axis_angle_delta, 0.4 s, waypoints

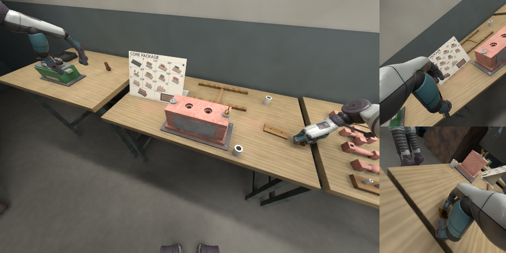R 583 -626 2, 0 0 -100, -4 100 0, 19, tips 24 30 133, 25 85 135, 9 55 92. L 707 461 382, -1 -1 -100, -87 49 0, 69, tips 21 -13 153, 29 -103 155, 6 -103 155. Base. Head 0 51. Camera 209 0 614, 63 0 -78, 0 -100 0

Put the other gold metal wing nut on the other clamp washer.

right position: 0.0 0.0 0.0; gripper: 1.0; thumb: 0.0 0.5 0.0; index: 0.1 -0.8 0.0; middle: 0.0 0.0 -0.1
left position: 0.0 0.0 0.0; gripper: 6.9; thumb: 0.0 0.1 0.0; index: 0.0 0.0 0.0; middle: 0.0 0.0 0.0
base: 0.0 0.0 0.0
